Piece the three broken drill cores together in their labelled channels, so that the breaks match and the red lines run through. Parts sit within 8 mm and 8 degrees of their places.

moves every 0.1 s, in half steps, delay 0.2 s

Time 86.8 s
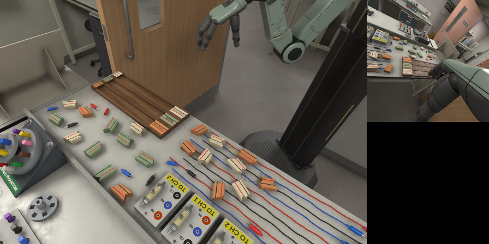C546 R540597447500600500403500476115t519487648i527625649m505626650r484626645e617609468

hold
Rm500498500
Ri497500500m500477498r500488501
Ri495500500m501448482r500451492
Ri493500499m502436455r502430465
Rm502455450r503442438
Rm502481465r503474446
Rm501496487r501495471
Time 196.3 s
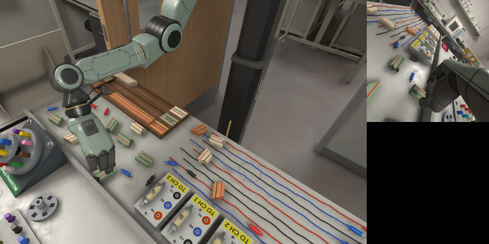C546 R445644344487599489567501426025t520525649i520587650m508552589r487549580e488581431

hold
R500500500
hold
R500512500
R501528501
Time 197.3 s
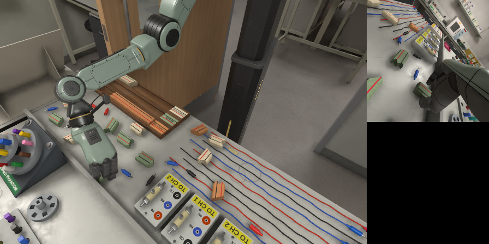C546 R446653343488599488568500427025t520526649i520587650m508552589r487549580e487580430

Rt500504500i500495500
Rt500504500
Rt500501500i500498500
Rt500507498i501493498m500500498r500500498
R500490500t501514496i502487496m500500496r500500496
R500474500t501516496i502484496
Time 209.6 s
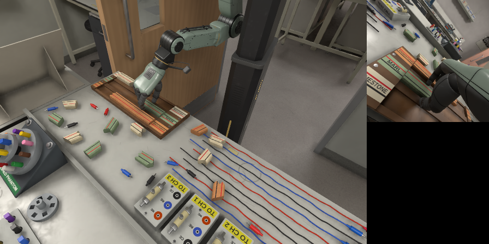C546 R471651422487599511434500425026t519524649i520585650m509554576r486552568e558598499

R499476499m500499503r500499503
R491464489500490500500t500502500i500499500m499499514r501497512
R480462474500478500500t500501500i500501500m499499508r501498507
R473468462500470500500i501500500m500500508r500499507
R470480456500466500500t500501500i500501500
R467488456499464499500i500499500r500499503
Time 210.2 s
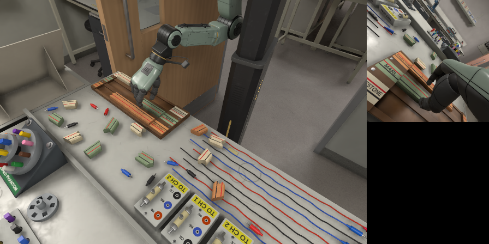C546 R469644419486598510440499420026t520524649i519587650m508552586r487549577e556600496

R468490458499464499500m500500502
R468492458500464500500
R470494456500464500500
R468494458500464500500
R468496458500464500500
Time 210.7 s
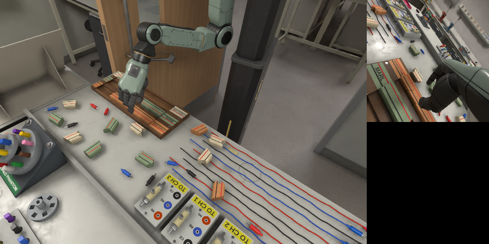C546 R460641407483598505471500404025t520525649i520587650m508552590r487548580e542603483

R467496456499464499500
R467498456499464499500
R468498458500464500500
R468498458500466500500
R468498458500466500500
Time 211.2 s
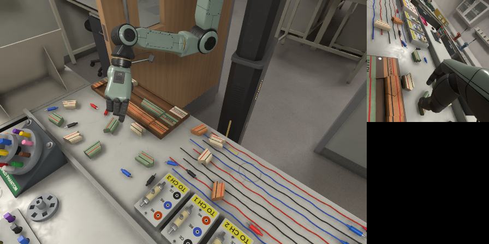C546 R451640395483599499506500400025t520525649i520587650m508552590r487548580e524603471

R468500458500464500500
R468502458500464500500
R467502456500464500500
R468502455499464499500
R468504458500464500500
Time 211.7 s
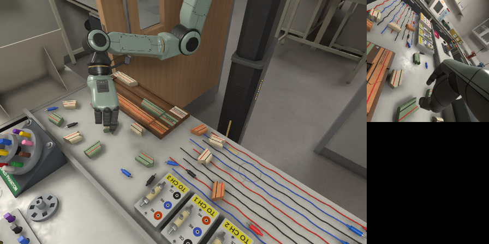C546 R442640383484598494539500408025t520525649i520587650m508552590r487548580e505598459

R468506458500466500500
R468508458500466500500
R473508464499470501500
R479510473499476501500
R486510482500486500500
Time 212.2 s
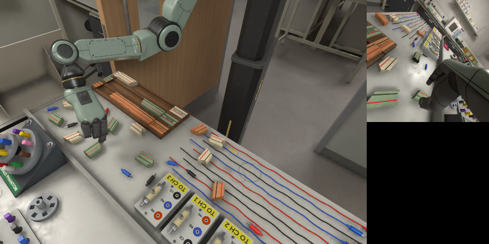C546 R433642370488599489568500427025t520525649i520587650m508552590r487548580e486586444

R494508492500494500500
hold
R500502500
R500500500
hold
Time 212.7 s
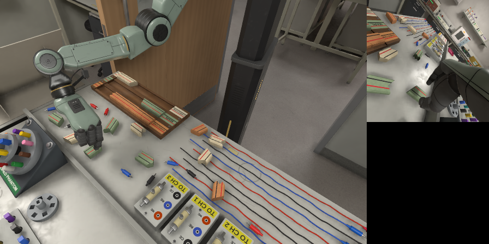C546 R430644366489599487577500436025t520525649i520587650m508552590r487548580e479579439

hold
R500512500
R501528501500498500500
R501536501
R500538500
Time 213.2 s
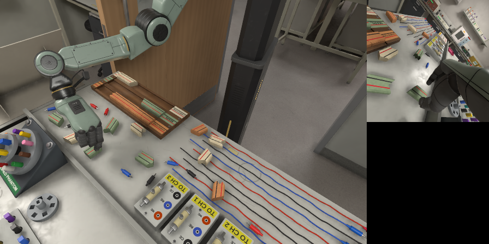C546 R430646366489599487577500436025t520525649i520587650m508552590r487548580e479579438

R500530500t499503500i500496500
R501518501t499504500
R501508501t499504500i500495500
Rt500504500i500495500
R500500500t500504500i500495500
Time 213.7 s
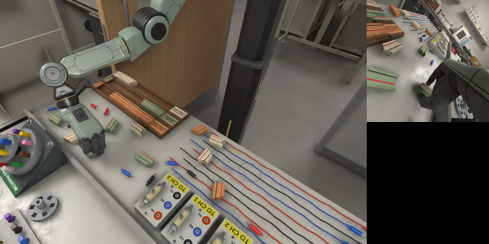C546 R430654366489599487577500437020t519528649i520584650m508552590r487548580e478578438

Rt500501500i500498500
Rt501507498i501493498m500500498r500500498
R499490501t501513497i502487497m500499496r500500496
R499476504500502500500t501516496i502485496
R499466518500510500500m500500496r500500496
R500464538500518500500t502517496i503484496m500500496r500500497
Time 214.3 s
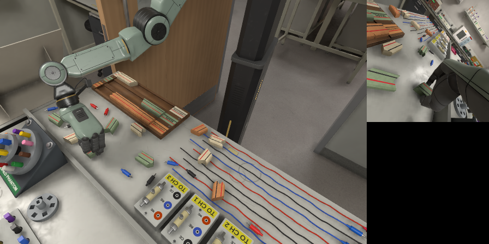C546 R430653366489599487577500436016t519531648i520580650m508551587r487548577e478578438

R501466552500524500500m500500496r500500497
R500470562500530500500i502484496m500500496r500501497
R499478569500534500500
R499484572500536500500t502516496m500500496r500501497
R498486574500536500500
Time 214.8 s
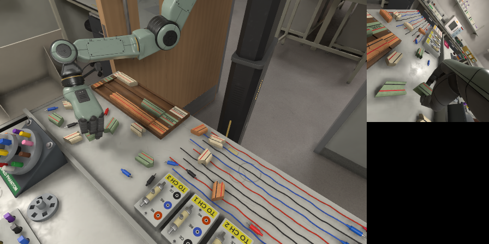C546 R430644379486598489562500421015t519531648i520580650m508552581r487549572e487588448

R498488574500536500500m500501497r500501497
R498492574501536499500
R498494571501536499500
R498494571500536500500m500502499r500502499
R498496571500534500500
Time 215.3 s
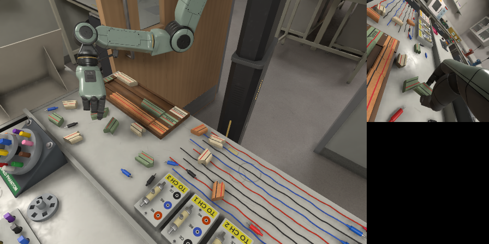C546 R429640399484598494531500405016t519531648i520580650m508553577r487550568e501598462

R498496574503534500500
R496498572503536500500
R498498571500536500500
R498500571501536501500
R498500571501536501500
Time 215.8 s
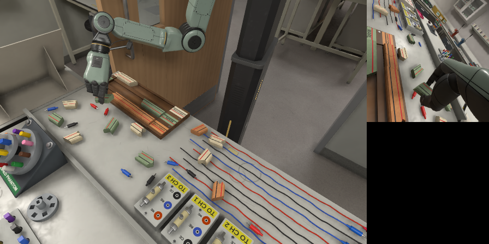C546 R428639420483599500497499400017t519531648i520580650m508554576r487552567e513602471

R499502572503534500500
R496502572503534500500
R496504572500536500500
R498506571500536500500
R498508571503534500500
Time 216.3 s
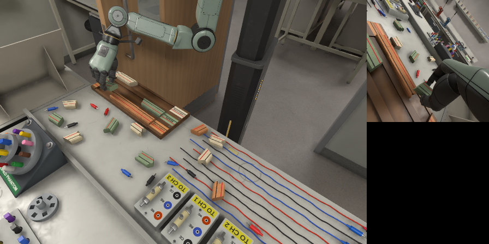C546 R428640440484599506463500407017t519531648i520580650m508554576r487552567e525604476

R496510567503532500500
R497514557501528501500
R498514541501522501500
R498514523503512500500
R499510510
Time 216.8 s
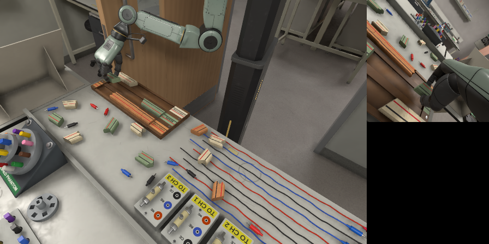C546 R427643458486599510437499422017t519531648i520580650m508554576r487552567e533604477

hold
R500500500500500500500
hold
hold
R500508500
R500518500500498503500
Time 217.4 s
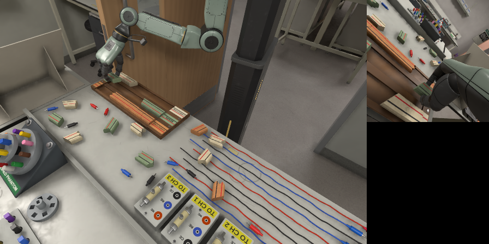C546 R427644460487599511435500424017t519531648i520580650m508554576r487552567e535604477

R500522500
R500522500500500500500
R500520500
R499512501
R497506503
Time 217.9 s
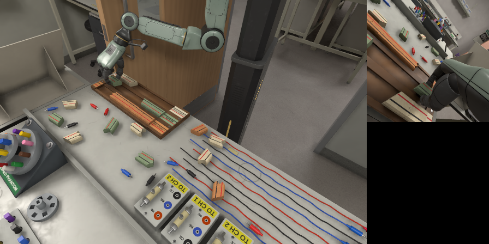C546 R427650460486598511435500424017t519531648i520580650m508554576r487552567e536604477

R494502503t501512498i502488497
R496502502t500504499i500496499
R499502501t500499500i500501500
hold
Ri500501500
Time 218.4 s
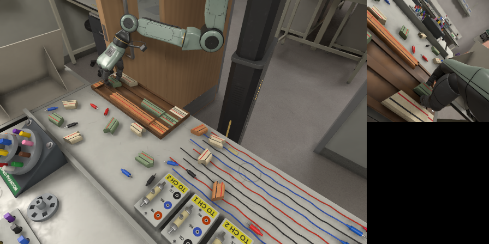C546 R426651461486598511435500424018t519530649i520580650m508554576r487552567e535604477

Rt500499500i500501500
Rt500498500i500503500
Rt500497500i499504500
Rt500497500i499505500
Rt500498500
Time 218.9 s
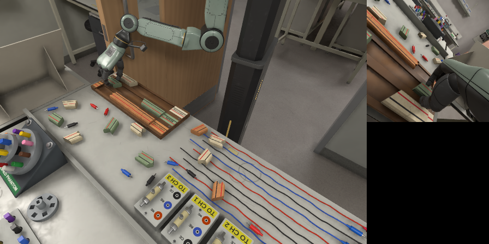C546 R426651461486598511435500424021t519528649i520583650m508554576r487552567e535604477

hold
R500490500
R500476500
R484462482499500499500t500501500m500499504r500498503
R464456456497498497500t500499500m500498508r500497507
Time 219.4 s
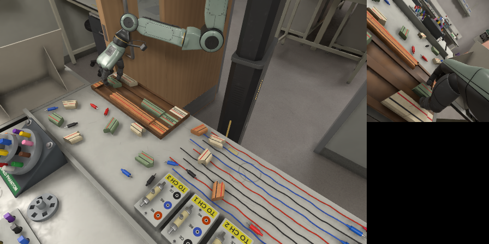C546 R426650461486598511435500424026t519526648i519587650m508554576r487552567e535604477

R449462434497496494500m500498509r500497508
R441476422495494493500m499499508r500499507
R437486418494494495500m499500506r500500505
R435490417494494495500m500500503r500500504
R437492418494494495500m500501502
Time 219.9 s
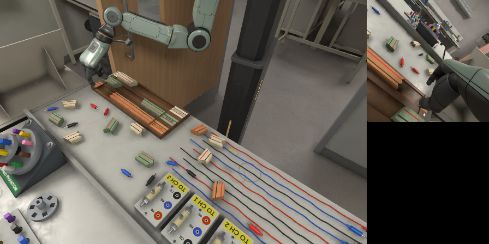C546 R414641445490599508438500422025t519525648i519587650m508552587r487549577e521603476

R437496418494494495500
R435500417494494495500
R434502415496494496500
R435504417496496496500
R440508421493496496500
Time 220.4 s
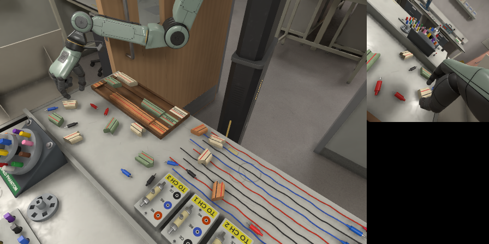C546 R396640422496600504442501418026t519525648i519587650m508552589r487549580e497597469

R449512432494496497500
R458516448496496499500
R474516469
R488514486
R499508499499500501500
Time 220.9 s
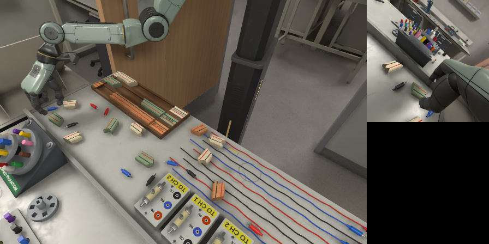C546 R382643404500600501446501416026t519525648i519587650m508552589r487549580e477585459

hold
hold
R499502501
hold
hold
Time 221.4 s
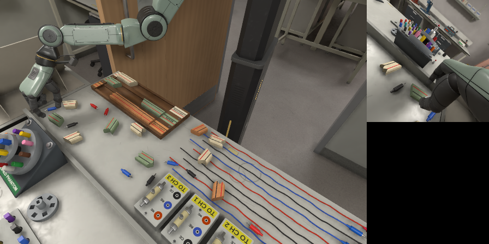C546 R382644403500600500446500416026t519525648i519587650m508552589r487549580e476584458

R504510498
R506528497
R507538495
R507538495
R506532497t500504500i500496500
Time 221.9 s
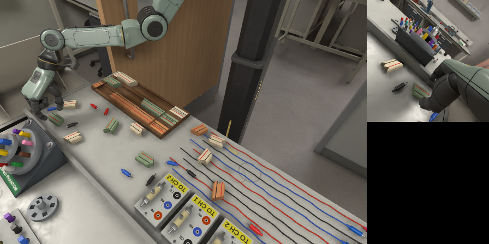C546 R382648402500600500446500416026t519525648i519587650m508552589r487549580e476584458

R504520498i500495500
R503508500t500504500i500495500
Rt500504500i500495500
R500500500i501495500
Rt500499500i500499500
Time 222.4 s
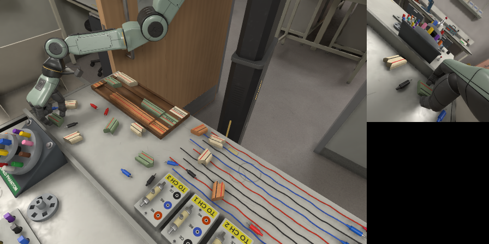C546 R383654402500600500446500416019t519529648i520583650m508552589r487549580e476584457

Rt501505499i501493498m500500499r500500499
R500492500t501512497i501488497m500500496r500500496
R500482500t501517496i502484496
R500464500m500500496r500500496
R501448501m500500496r500500497
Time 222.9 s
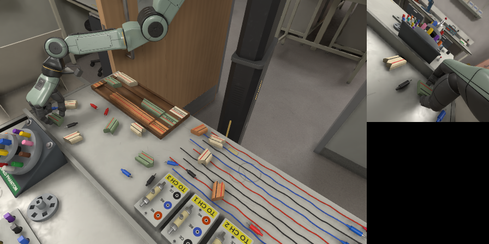C546 R383653402500600500446500416017t519530648i520580650m508553587r487549577e476584457

R500452500t502516496m500500496r500500497
R500468500m500500496r500501497
R500482500
Rm500500496r500501497
hold
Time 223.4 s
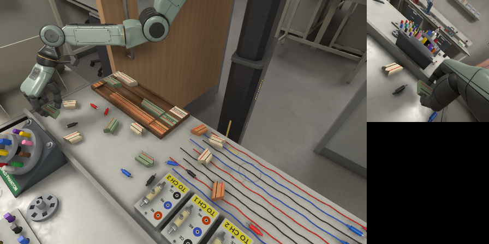C546 R383642402499600500446500416016t519531648i520580650m508553580r487549572e477585458

Rm500501497r500501497
hold
B497500500
Rr500501499 B489500500
B478500500
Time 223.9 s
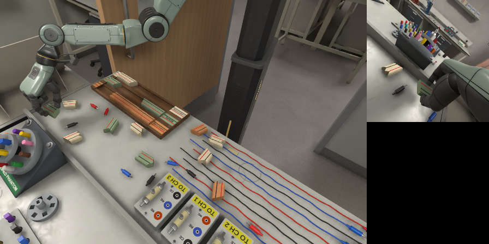C546 R383642402500600500446500416017t519531648i520580650m508554576r487551568e477585458

R506498497500500500500 B468500500
B459500500
R504496498 B452500500
B447500500
B444500500
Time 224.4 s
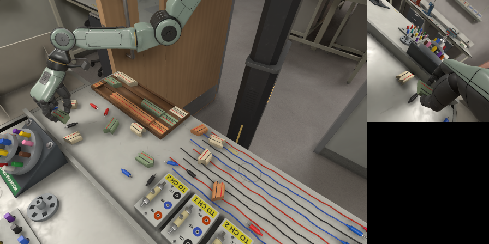C546 R398642394500600500446500416017t519531648i520580650m508554576r487552568e489585451

B442500500
B443500500
B445500500
B449500500
B454500500
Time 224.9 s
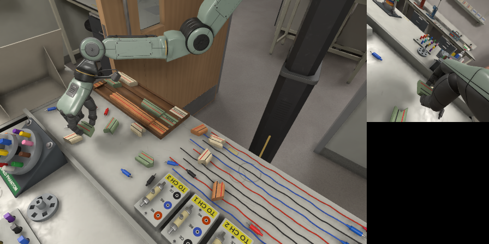C546 R425642378500600500446500416017t519531648i520580650m508554576r487552568e516585436

B462500500
B471500500
B480500500
B490500500
hold
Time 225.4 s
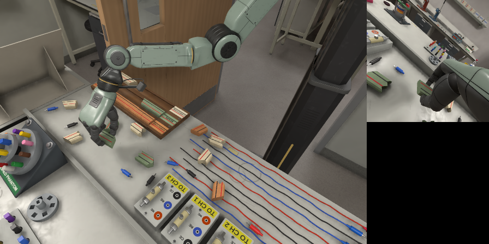C546 R444642368500600500446500416017t519531648i520580650m508554576r487552568e536585425

hold
hold
hold
hold
R503498514
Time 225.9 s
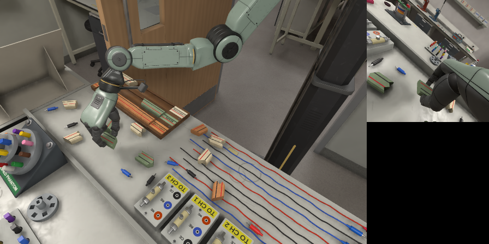C546 R444642368500600500446500416017t519531648i520580650m508554576r487552568e538585424

R507500534500502500500
R511500562500504500500
R517500583500506500500
R521500595500506500500
R523500599500506500500
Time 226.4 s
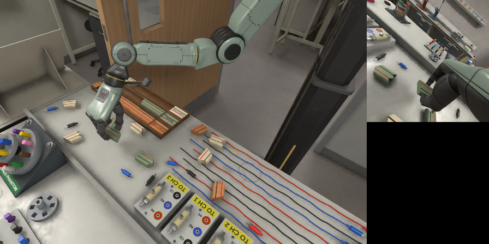C546 R447642377500600500444500417017t519531648i520580650m508554576r487552568e542588427

R520500600501506499500
R520502600501506499500
R520504600501506499500
R520502600501506499500
R520502600501506499500
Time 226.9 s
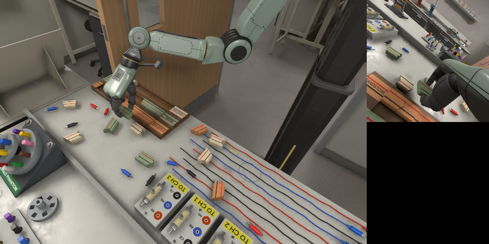C546 R453643405499600500439499421017t519531648i520580650m508554576r487552568e552594438

R520504594501506499500
R515504579
R513504560501502499500
R507504536
R504504517501502499500
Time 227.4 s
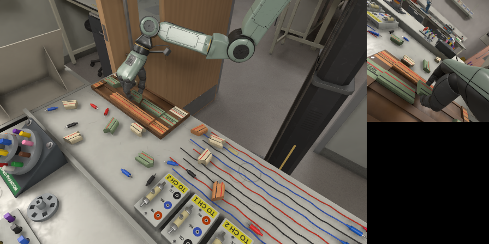C546 R458643429500600500435499424017t519531648i520580650m508554576r487552568e559597446

hold
hold
hold
R500508500500500503500
R500518500502502504500
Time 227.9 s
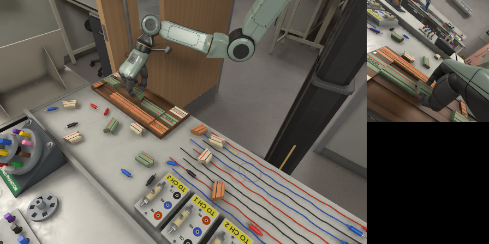C546 R459644433500600500434500424017t519531648i520580650m508554576r487552568e559597448

R500524500
R501524499
R501520499
R501512499
R504506496
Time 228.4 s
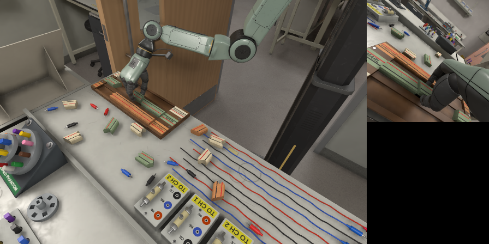C546 R459650433499600501434500425017t519531648i520580650m508554576r487552568e561598447

Rt502512498i501488497
R503502497t501504499i501496499
R501502499t500499500i500501500
hold
Ri500501500
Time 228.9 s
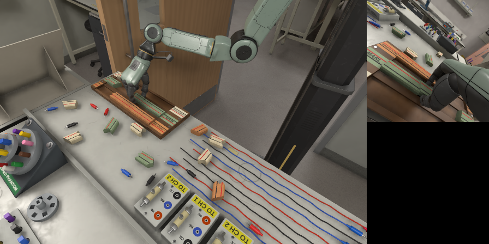C546 R460651432498600501434500425018t520530648i520581650m508554576r487552568e562598447

Rt500499500i500501500
Rt500498500i500503500
Rt500497500
Rt500498500i499503500
Rt500501500
R500498500t500501500
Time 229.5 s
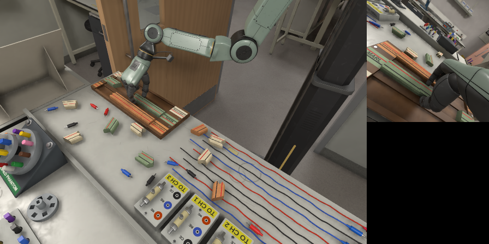C546 R460651432498600501434500425022t519527648i520584650m508554576r487552568e562598447

R500484500
R501470496
R506460467497498497500m500499505r500498505
R511458437496496496500t500498500i500502500m500500507r500497507
R514466413497496494500m500500507r500497508
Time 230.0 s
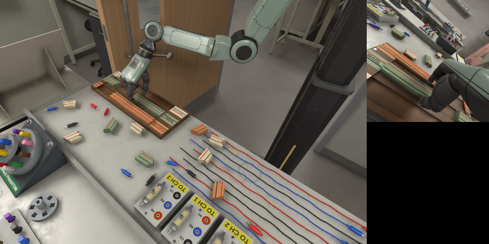C546 R460648431498600501434500425023t519528648i520585650m508554576r487552568e562598447

R515480400495496493500m500500507r500499507
R516488396494494495500m500499506
R518492397494494495500r500500503
R518496397495496493500m500500502
R516498396495496493500m500500501
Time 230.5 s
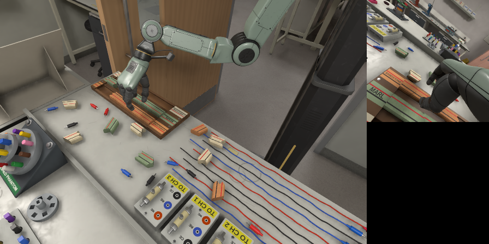C546 R464640408503600497437500422025t519526648i520588650m508552587r487548578e561598441

R518500394493494493500
R516504396493494493500
R516508399494496495500
R517510404494496495500
R515512421496496496500
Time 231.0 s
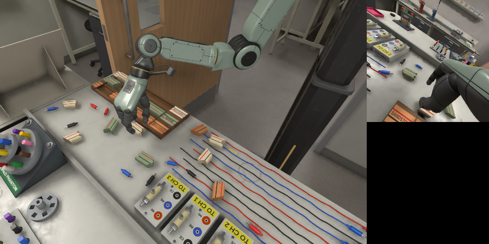C546 R468640379510599493441501419025t519526648i520588650m508552589r487548579e558597433

R510516441497498497500
R506514467496500499500
R501510487497500500500
hold
hold
